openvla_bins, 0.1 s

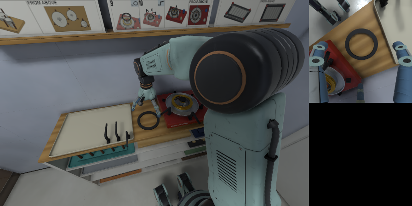R -37 23 621, 2 71 71, -68 -51 52, 142, tips 0 -89 143, 77 44 143, -76 44 143. Base. Head -23 45. Camera 584, 0 -71 -71

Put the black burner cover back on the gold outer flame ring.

127 136 136 128 128 128 255 128 128 128 128 128 128 128 128 128 128 128 128 128 128
